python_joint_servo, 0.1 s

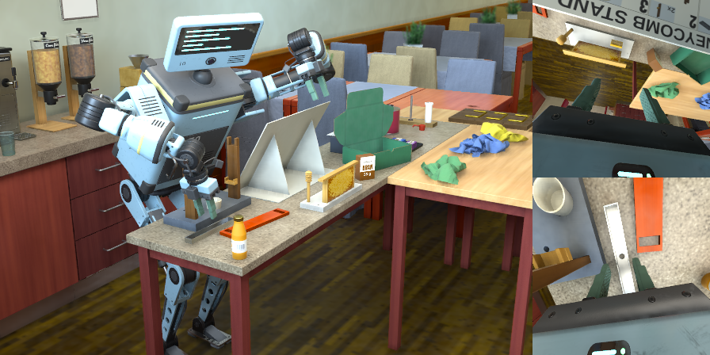R joints -24 124 42 104 120 -60 111, 497 -310 69, -4 28 -96, 99 15 0, 39. L joints 149 57 -74 120 -82 109 -108, 452 281 339, 40 8 -91, -18 98 1, 69. Torso joints 317. Base. Camera 1958 -1553 791, -66 68 -31, 72 69 -1
right.servo_j([-0.425, 2.158, 0.728, 1.811, 2.092, -1.044, 1.935])
right.gripper.move(0.039)
left.servo_j([2.596, 1.002, -1.288, 2.090, -1.434, 1.901, -1.878])
left.gripper.move(0.069)
torso.move(0.317)
base.move(0.000, 0.000, 0.000)

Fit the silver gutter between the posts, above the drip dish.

right.servo_j([-0.482, 2.177, 0.739, 1.812, 2.064, -1.004, 1.966])
left.servo_j([2.598, 1.000, -1.287, 2.088, -1.433, 1.903, -1.878])
torso.move(0.316)
